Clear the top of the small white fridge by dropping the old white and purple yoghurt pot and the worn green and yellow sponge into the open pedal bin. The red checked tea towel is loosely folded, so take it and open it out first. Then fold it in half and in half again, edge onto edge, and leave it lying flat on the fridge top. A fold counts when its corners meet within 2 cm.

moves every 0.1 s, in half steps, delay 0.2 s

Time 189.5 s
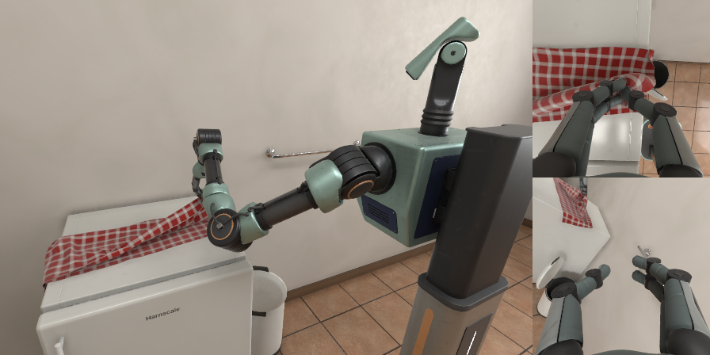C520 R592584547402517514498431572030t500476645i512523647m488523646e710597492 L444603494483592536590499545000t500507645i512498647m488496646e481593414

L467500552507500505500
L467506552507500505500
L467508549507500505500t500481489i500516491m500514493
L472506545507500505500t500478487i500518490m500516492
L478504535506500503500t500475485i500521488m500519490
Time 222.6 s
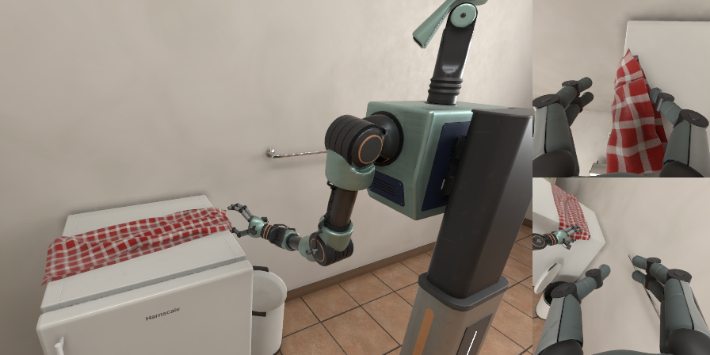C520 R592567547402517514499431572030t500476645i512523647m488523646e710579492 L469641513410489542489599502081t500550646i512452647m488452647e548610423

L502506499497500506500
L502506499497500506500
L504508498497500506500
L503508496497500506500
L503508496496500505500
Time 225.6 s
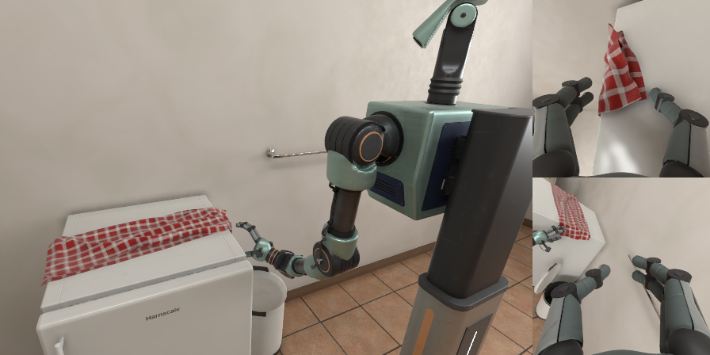C520 R592567547402517514499431572030t500476645i512523647m488523646e710579492 L476651493413478544471595489081t500549646i512452647m488452647e550612412

L494484494
L494482497
L494480497t500499500
L493482499
L492484502
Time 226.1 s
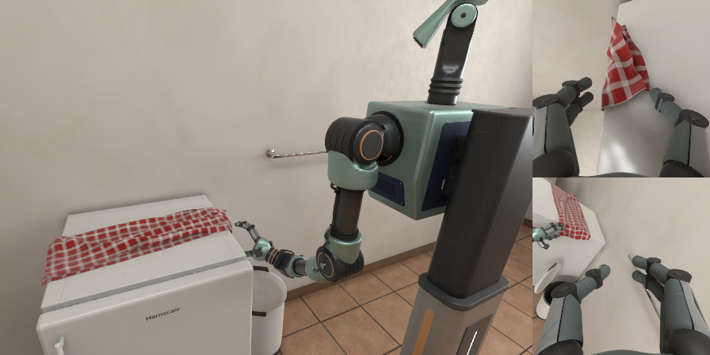C520 R593567547402517514499431572030t500476645i512523647m488523646e710580492 L475648492413479544471595489081t500550645i512452647m488452647e552612408

L492488502
hold
hold
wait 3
L505506497499502503500
L515516499502504504500
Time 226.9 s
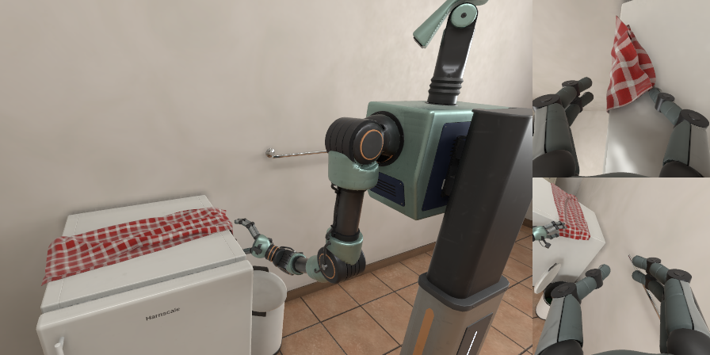C520 R592567547402517514499431572030t500476645i512523647m488523646e709580492 L475646493413479544472595489080t500549645i512452647m488452647e552612408

L522512507505506497500
L521498518509508488500
L516482525515510478500
L510472531519510472500
L500470530520510469500
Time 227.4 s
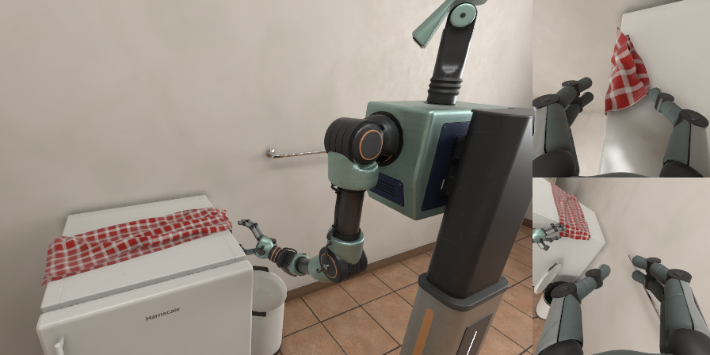C520 R592567547402517514499431572030t500476645i512523647m488523646e710579492 L479647496414482548478598497080t500549645i512452647m488452647e555611408

L490474524519508467500
L483480518518504465500
L476482515518498465500
L475484513516494466500
L475484513516492466500
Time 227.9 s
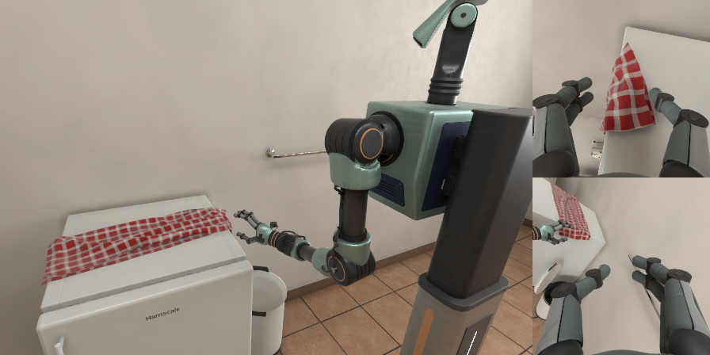C520 R592567547402517514499431572030t500476645i512523647m488523646e710579492 L477642502414498551506599513080t500549645i512452647m488452647e558611406

L475484513517492464500
L476484511515492465500
L476486511516492466500
L478488510515492469500
L481492510514492472500
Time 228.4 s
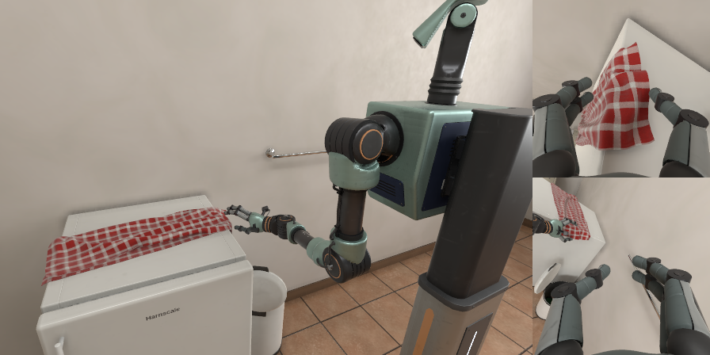C520 R592567547402517514499431572030t500476645i512523647m488523646e710579492 L470638506413520546536588530080t500549645i512452647m488452647e555611409

L481498510513494477500
L484510509508494485500
L488520507
L492524506501496497500
L496522505
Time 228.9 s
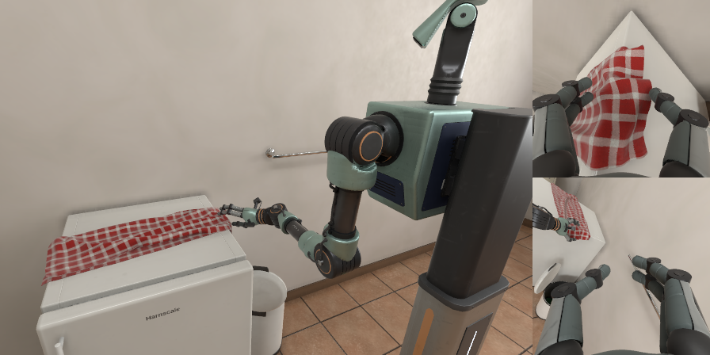C520 R592567547402517514499431572030t500476645i512523647m488523646e710579492 L466639509415531543549578540080t500549645i512452647m488452647e550611413

L496512502500498500500
L496504497
L491500491
L484498488
L478498485
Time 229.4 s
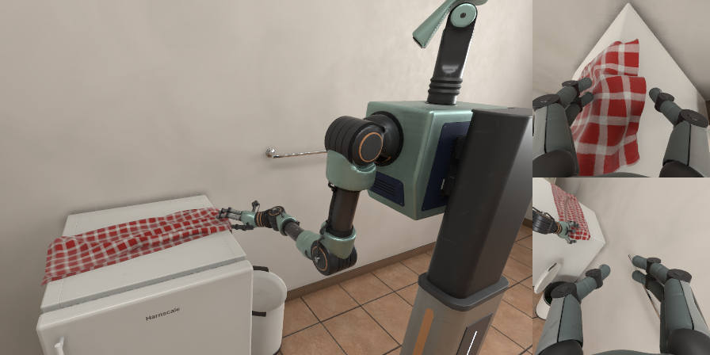C520 R592567547402517514499431572030t500476645i512523647m488523646e710579492 L464643510415531542548578541080t500549645i512452647m488452647e548611414

L477498483
L479500482
L481498485
L488498491
hold
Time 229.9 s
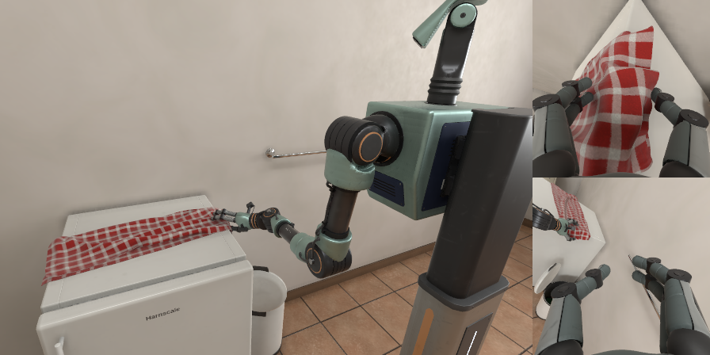C520 R592567547402517514498431572030t500476645i512523647m488523646e710579492 L459643506415531542548578541080t500549645i512452647m488452647e544611411

hold
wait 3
L506490503
L513482507
L523482513
L529488516
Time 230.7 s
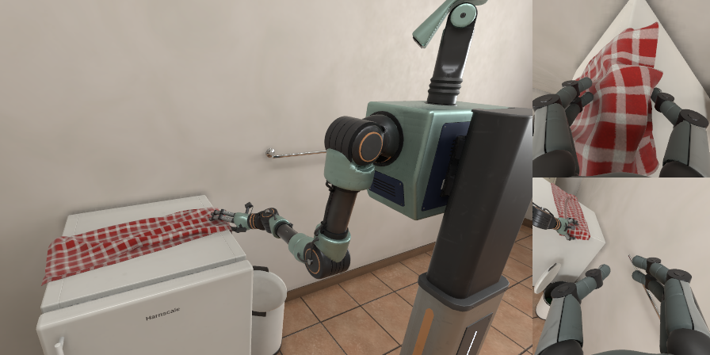C520 R592567547402517514498431572030t500476645i512523647m488523646e710579492 L459642506415531542548578541080t500549645i512452647m488452647e545611411

L525498514
L521506509
L510514506
L502516504
L498512501
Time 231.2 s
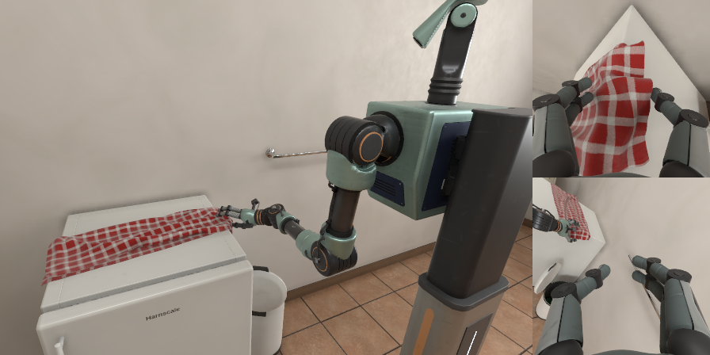C520 R592567547402517514499431572030t500476645i512523647m488523646e710579492 L465640510415531542548578541080t500549645i512452647m488452647e549611414

L497506499
L499500498
hold
hold
hold
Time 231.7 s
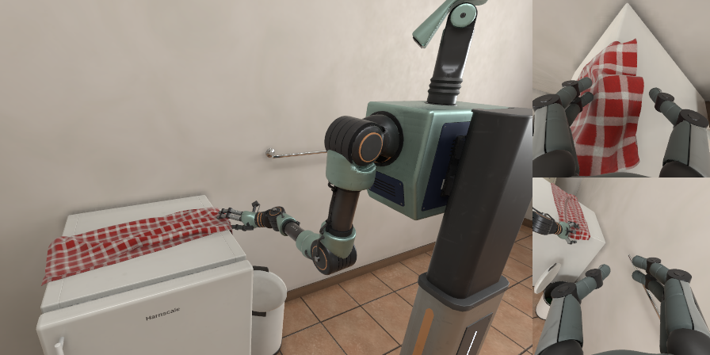C520 R592567547402517514499431572030t500476645i512523647m488523646e710579492 L465643511415531542548578541080t500549645i512452647m488452647e549611415

hold
hold
hold
hold
hold
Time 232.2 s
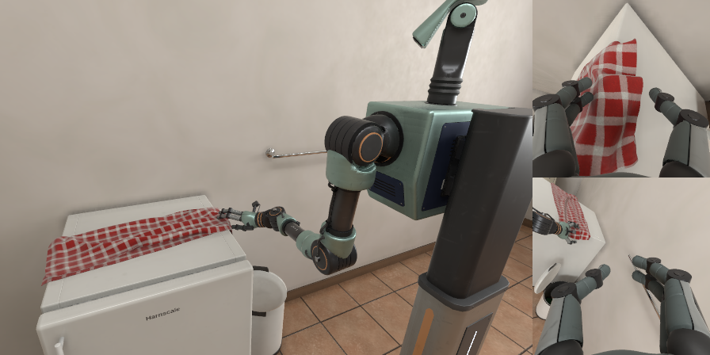C520 R592567547402517514498431572030t500476645i512523647m488523646e710579492 L465643511415531542548578541080t500549645i512452647m488452647e549611415

L499500498
L499502498
L499504498
L499504498
L499504498m500502500
